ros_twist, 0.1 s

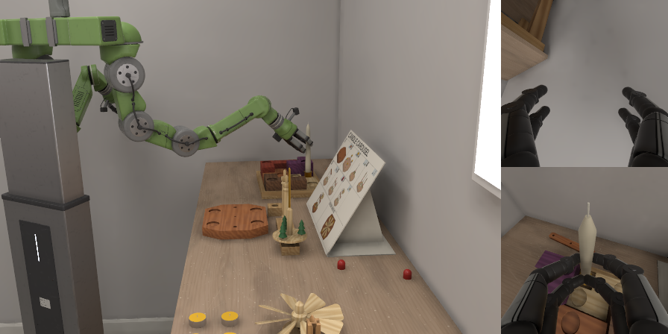R 596 -608 158, 57 -47 -67, -63 -78 2, 11, tips 19 -10 146, 18 17 146, -18 4 145, -18 -6 145. L 515 165 273, 76 -6 -65, 8 100 0, 112, tips 18 64 147, 18 -64 147, -18 -64 147, -18 64 146. Base. Camera -1238 -1343 638, 85 45 -27, 46 -89 -2

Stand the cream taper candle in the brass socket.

right_twist: {linear: {x: -0.002, y: -0.001, z: -0.025}, angular: {x: 0.00, y: 0.00, z: 0.00}}
right_gripper: {position: 0.000}
right_thumb: {thumb_x: 0.000, thumb_y: 0.000, thumb_z: 0.000}
right_index: {index_x: 0.000, index_y: 0.000, index_z: 0.000}
right_middle: {middle_x: 0.000, middle_y: 0.000, middle_z: 0.000}
right_ring: {ring_x: 0.000, ring_y: 0.000, ring_z: 0.000}
left_twist: {linear: {x: 0.000, y: 0.000, z: 0.000}, angular: {x: 0.00, y: 0.00, z: 0.00}}
left_gripper: {position: 0.112}
left_thumb: {thumb_x: 0.000, thumb_y: 0.000, thumb_z: 0.000}
left_index: {index_x: 0.000, index_y: 0.000, index_z: 0.000}
left_middle: {middle_x: 0.000, middle_y: 0.000, middle_z: 0.000}
left_ring: {ring_x: 0.000, ring_y: 0.000, ring_z: 0.000}
cmd_vel: {linear: {x: 0.000, y: 0.000}, angular: {z: 0.00}}
